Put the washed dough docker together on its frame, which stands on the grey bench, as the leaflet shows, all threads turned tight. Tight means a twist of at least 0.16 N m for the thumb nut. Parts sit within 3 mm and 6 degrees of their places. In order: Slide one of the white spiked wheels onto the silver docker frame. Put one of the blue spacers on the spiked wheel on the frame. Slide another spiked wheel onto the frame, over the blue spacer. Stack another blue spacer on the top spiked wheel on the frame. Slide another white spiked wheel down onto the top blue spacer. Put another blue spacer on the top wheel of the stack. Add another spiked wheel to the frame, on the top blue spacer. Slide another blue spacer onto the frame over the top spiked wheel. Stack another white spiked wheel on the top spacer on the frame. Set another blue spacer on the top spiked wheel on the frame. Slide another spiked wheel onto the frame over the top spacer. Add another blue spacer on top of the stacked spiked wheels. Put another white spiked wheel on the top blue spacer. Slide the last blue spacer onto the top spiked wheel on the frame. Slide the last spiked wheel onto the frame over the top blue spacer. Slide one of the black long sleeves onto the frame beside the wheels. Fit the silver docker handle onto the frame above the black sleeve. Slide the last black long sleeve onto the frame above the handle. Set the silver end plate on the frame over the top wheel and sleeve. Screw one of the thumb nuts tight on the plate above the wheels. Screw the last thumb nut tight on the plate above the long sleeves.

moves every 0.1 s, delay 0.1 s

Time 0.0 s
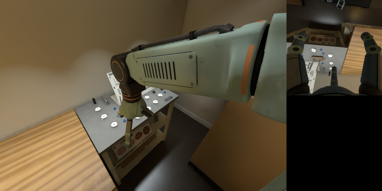C539 R491592315500600501405500469142t500418647i571541647m429541647e548510252

hold
B502499501
B506496504
B511491507
B517487511
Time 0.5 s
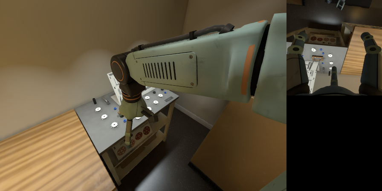C539 R491592315500600501405500469142t500418647i571541647m429541647e549510252

B523483514
B529479518
B533476521
B537473523
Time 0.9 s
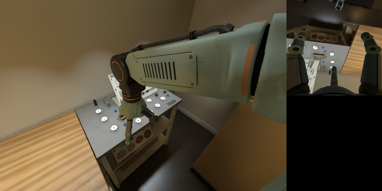C539 R491592315500600501405500469142t500418647i571541647m429541647e548510251

B541470525
B545467528
B547466530
B549465531
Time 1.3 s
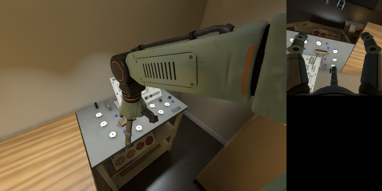C539 R491592315500600501405500469142t500418647i571541647m429541647e548510252

B551464531
B552464532
B551464532
B550464531
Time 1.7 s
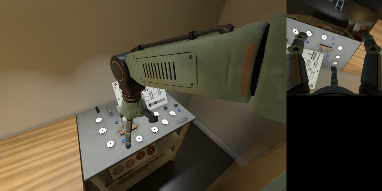C539 R491592315500600501405500469142t500418647i571541647m429541647e547510249

B549465531
B547466529
B544468527
B540471525
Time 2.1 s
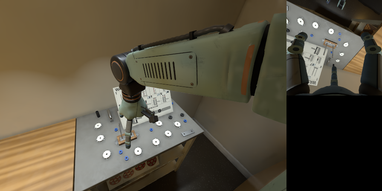C539 R491592315500600501405500469142t500418647i571541647m429541647e547510249

B537474524
B532476521
B528480517
B522484514
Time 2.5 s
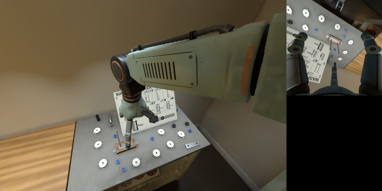C539 R491592315500600501405500469142t500418647i571541647m429541647e548510250

B516488510
B511491507
B505496503
hold
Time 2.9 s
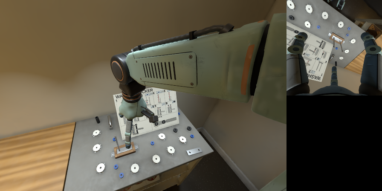C539 R491592315500600501405500469142t500418647i571541647m429541647e548510252

hold
hold
hold
hold
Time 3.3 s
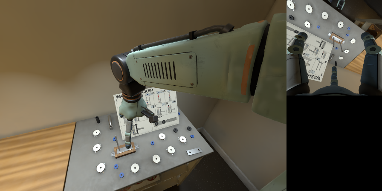C539 R491592315500600501405500469142t500418647i571541647m429541647e548510253

hold
hold
hold
hold
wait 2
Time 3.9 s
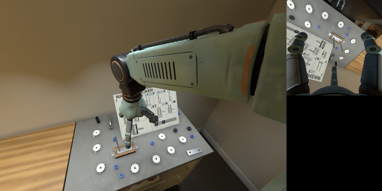C539 R491592315500600501405500469142t500418647i571541647m429541647e548510252

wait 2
R495507498500502500500t500502500i498499500m502499500
R488514496500505500500t500512500i490494500m510494500
R482521494500507500500i490494500m510494500
R478526493500509500500t500510499i491495499m509495499
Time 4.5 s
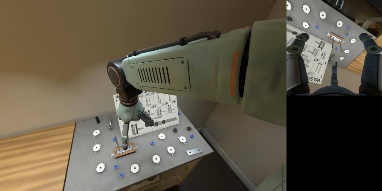C539 R488596314500600501403500474133t500425647i565537647m435537647e547510254

R475530492500510500500t500507499i491495499m509495499
R474532491500511500500t500506500i490495500m510495500
R474532491500512501500t500506500i489494500m511494500
R473533491500512501500t500506500i490494500m510494500
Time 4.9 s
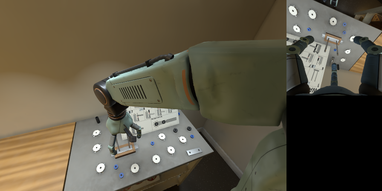C539 R475611310500600501400500492106t500436647i551530647m449530647e538512262

R474533492500512501500t500507500i496497500m504497500
R474534492500513500500t500508500i496497500m504497500
R475534492500514500500t500508500
R476533493500515501500t500499500i495497500m505497500
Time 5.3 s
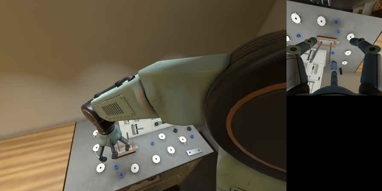C539 R465624307501600500400501509092t500444646i546526647m454526647e529515267

R477533494500515501500t500508500i484491498m516491498
R478533494500515501500t500503500i499500500m501500500
R479534494500515501500t500502500i501501500m499501500
R480534495500514500500t500499500i508505501m492505501
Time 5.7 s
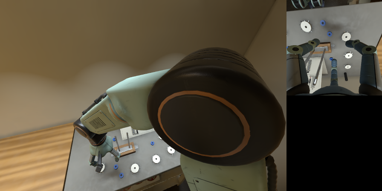C539 R455639304500600500405500531076t500450647i538522646m462522646e517520272

R482532495500512500500
R484529496500511501500t500501500
R488525497500508501500
R492522498500505500500
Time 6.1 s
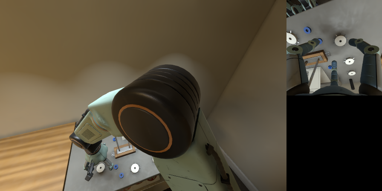C539 R448652302500600500412500548086t500449647i544525647m456525647e505528276

R496518499500503500500
R498513499
R500507500
hold
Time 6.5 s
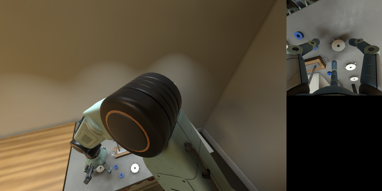C539 R446659301500600500414500551086t500449647i544526647m456526647e500532278

hold
hold
hold
R496512498500501500500t500511496i490494494m510494494
R492523496t500512494
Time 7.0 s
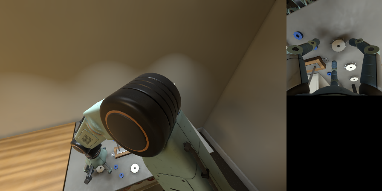C539 R445661301500600500414500551081t500451646i542524646m458524646e498533279

R493521497500501500500t500512493i489494492m511494492
R497511500t500511491i488493490m512493490
R501508500t500511491i489494492m511494492
R500508500t500509494i491495495m510495495
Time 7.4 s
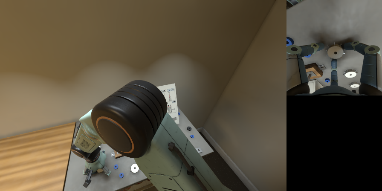C539 R444667301500600500415500552051t500466637i529516636m471516636e495537280

Ri492496498m508496498
Rt500503500i499500499m501500499
Rt500503500
Rt500506499
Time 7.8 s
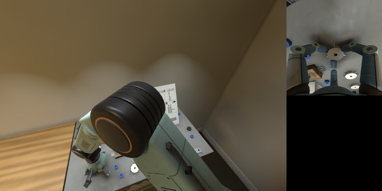C539 R443668301500600500415500552039t500473633i525513633m475513633e494538280

Rt500507500m501501500
Rt500500499i498500499m503500499
Rt500501498i493497497m507497497
R500500500t500504497i489494495m511495495
R501494500t500506497i488494495m512494495
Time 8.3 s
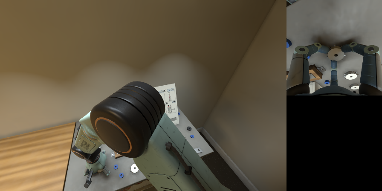C539 R444668301500600500415500552037t500477632i525513632m475513632e494538281

R501485501
R503473504500501500500
R506463507
R510457511500502500500m511496494
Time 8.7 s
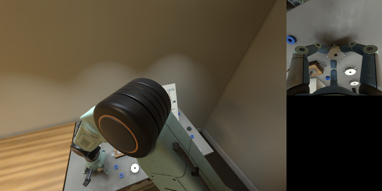C539 R444662301500600500415500552035t500478631i524512632m476512632e497534279

R513453514500503500500
R514453515500503500500
R515454516500503500500
R516454517500504499500
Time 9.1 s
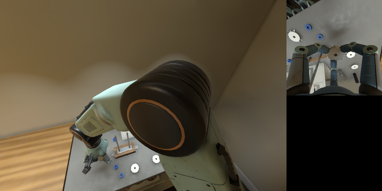C539 R450640308499600500417499556035t500478631i524512632m476512632e513523275

R517455518500504499500
R518459518500505500500
R519463518500505500500
R518469516500505499500
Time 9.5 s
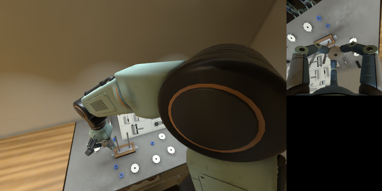C539 R458621315499600500421499561035t500478631i524512632m476512632e523518272

R516475513500505499500
R512482510500504499500
R509487508500503500500
hold
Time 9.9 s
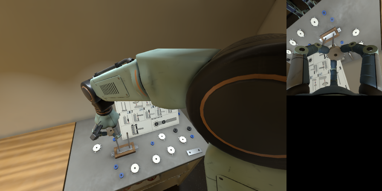C539 R464612320500600500425500566035t500478631i524512632m476512632e527516270

R501498501
R500500500500500499500
hold
hold
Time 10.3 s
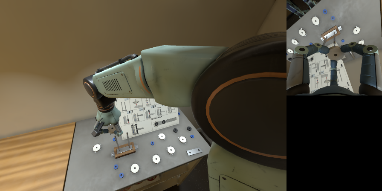C539 R465610321500600500426500567035t500478631i524512632m476512632e528516270

hold
hold
R501510500
R502519500
R502523501
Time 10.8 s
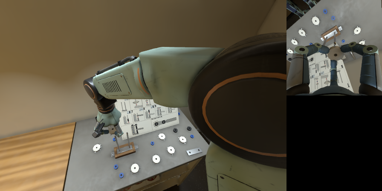C539 R465613321500600500426500567035t500478631i524512632m476512632e528516270

R501521501
R500519500
R500515500
R500512500i488497495m512496494
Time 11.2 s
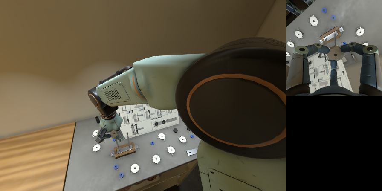C539 R466621321500600500426500567035t500478631i524512632m476512632e525518273

R500509499
R500505500
hold
hold
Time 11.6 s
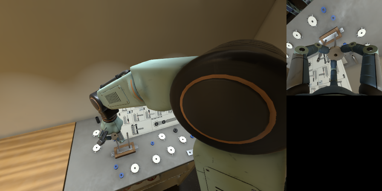C539 R466625322500600500426500567034t500478631i524512632m476512632e524519274

hold
R500503500
R500506500
R500507500
R500507500
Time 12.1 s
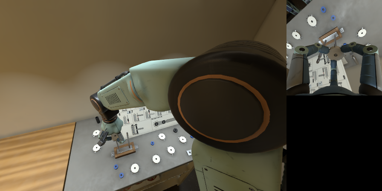C539 R466626321500600500426500567034t500478631i524512632m476512632e523519274

hold
R500502500
hold
hold
R500520500t500503498i491497496m510497495
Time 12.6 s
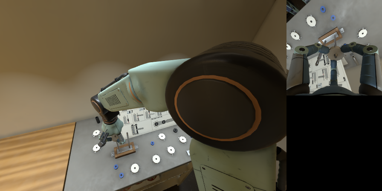C539 R466628322500600500426500567034t500478631i524513632m476512632e523519275

R500539500t500501500i497499499m503499499
R500540500t500499500i501500500m499500500
R500527500t500497500i502502500m497502500
R500505500t500495500i504503502m496503502
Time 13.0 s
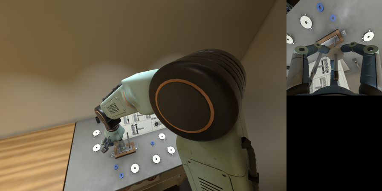C539 R466642321500600500426500567037t500477632i525513632m475512632e518523279

R500484500t500492501i504503502m496504502
R500467500i502502500m499502500
R500456500500499500500i500501499m500501499
R498452499500497500500
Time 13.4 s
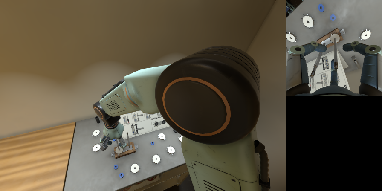C539 R466633322500600500426500567047t500469632i528516633m472515633e520521277

R496457497500492500500
R491482493500479500500
R487512488500467500500
R487533482500462500500
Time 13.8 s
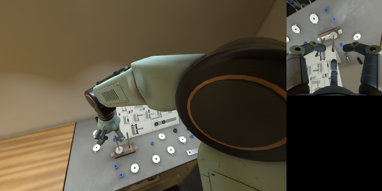C539 R463621319500600501413499548047t500469633i528516633m472515633e525518272

R493543477500463499500
R498547476500466500500
R501549476499468500500
R504548479499472500500
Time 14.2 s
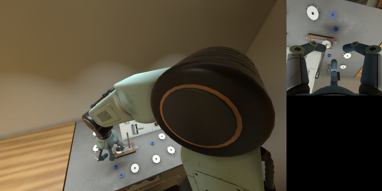C539 R460639310500600501400500497047t500469633i528516633m472516633e518521274

R504546483500476501500
R504541488500481501500
R503534493500487500500
R502526496500493500500
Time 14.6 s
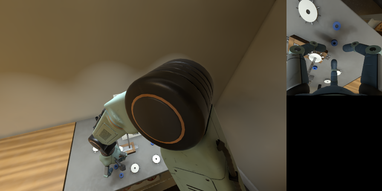C539 R462658303500600500407500464047t500469633i528516633m472516633e510526278

R501519498500497500500
R501510500
hold
hold
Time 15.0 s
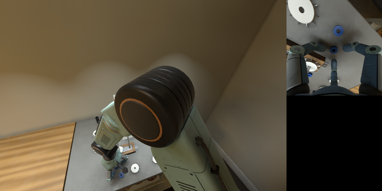C539 R462665302500600500408500460047t500469633i528516633m472516633e505530281

hold
hold
R501506499t500511500i490494500m510495500
R502511499
R501508499t500511500i489494500m511494500
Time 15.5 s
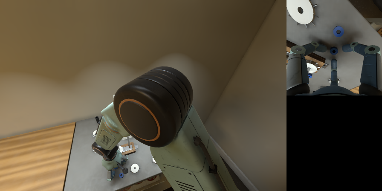C539 R463667302500600500408500460038t500474633i524514633m476514633e504531281

Rt500510500i489494500m511494500
R500501500t500509500i490495500m510494500
Rt500508500i495497500m505497500
Rt500498498i497498497m503498497
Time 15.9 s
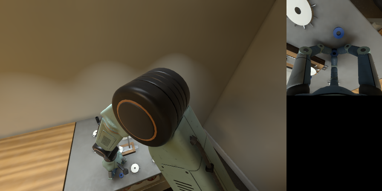C539 R463668302500600500408500460017t500484634i514508634m486508634e503531282

R500501500t500503494i490494491m509495491
R500495500t500507492i485491487m515491487
R500485501t500510493
R499471503500504500500t500509494m514493490
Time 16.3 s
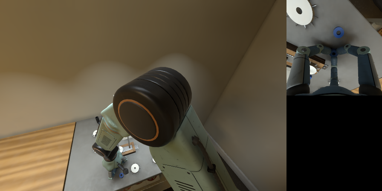C539 R463666302500600500408500460016t500483631i514507632m486507631e504531281

R498461506500508500500
R497455510500512500500
R496452513500516500500
R496452515500518500500
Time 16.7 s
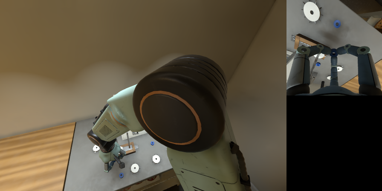C539 R462649306500600500404500473016t500483631i514507632m486507631e512524277

R497454516500518500500
R498457517500518500500
R500461518500518500500
R503468518499517499500
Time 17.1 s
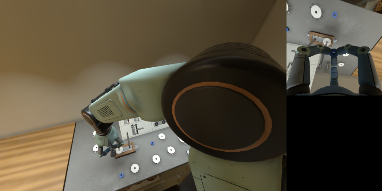C539 R461629313499600500400499501016t500483631i514507632m486507631e521519273

R505474517499516499500
R506482515500514500500
R506487513501511500500
R506490511500509500500
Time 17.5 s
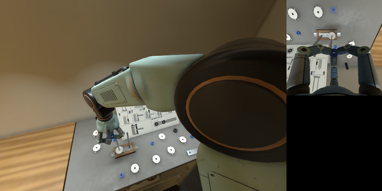C539 R463619319500600500403500523016t500483631i514507632m486507631e524518272

R504494508500507500500
R502497504
hold
Ri486491489m513492490
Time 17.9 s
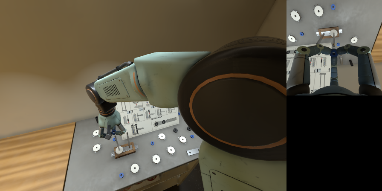C539 R465617322500600500405500531016t500483631i514507632m486507631e526518272

hold
hold
hold
hold
R500507500
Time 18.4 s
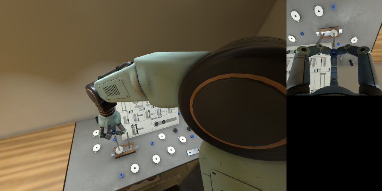C539 R465617322500600500405500531016t500483631i513507632m486507631e526517272

R500514500
R500516500
R500514500
R500513500
